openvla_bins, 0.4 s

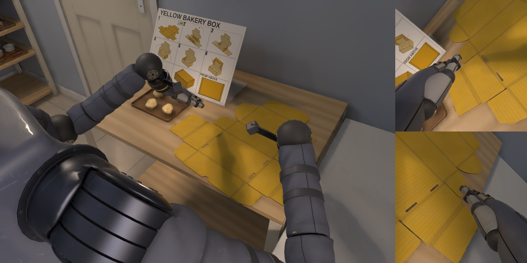R 236 130 828, -7 85 52, 57 -40 72, 29, tips 57 103 74, 27 143 99, 4 153 102, -18 144 97, -39 119 90. L -62 -45 985, -9 81 58, -72 35 -60, 28, tips 55 -104 74, 27 -140 101, 5 -153 102, -17 -145 97, -39 -120 89. Base. Camera 1500, -5 -75 -66

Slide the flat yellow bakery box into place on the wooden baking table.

123 127 146 120 124 132 78 127 128 128 128 129 127 128 128 128 128 128 128 128 128 128 154 141 175 117 139 153 74 128 128 128 128 126 126 128 128 128 128 128 128 128 127 127 128 128 128
